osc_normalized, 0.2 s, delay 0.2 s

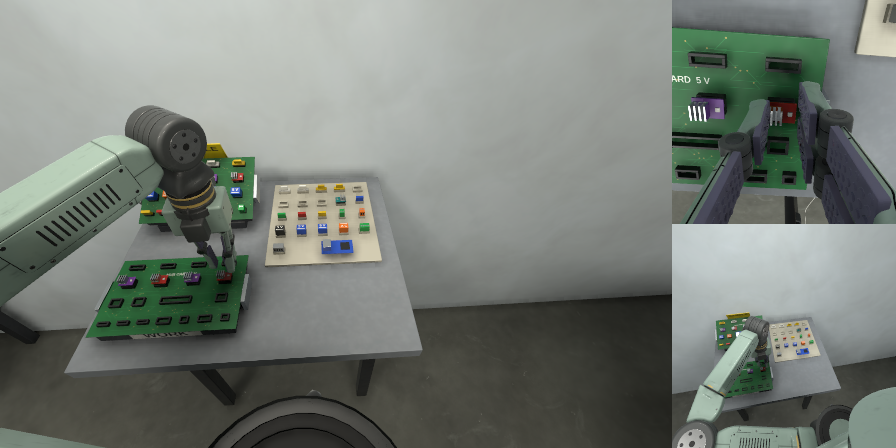R 618 92 83, 0 0 -100, -14 -99 0, 20. Base. Camera 233 -21 528, 67 -18 -72, -26 -96 0

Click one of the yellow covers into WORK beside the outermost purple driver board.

[0.205, -0.220, 0.001, 0.000, 0.005, 0.341, 0.78, 0.000, 0.000, 0.000]
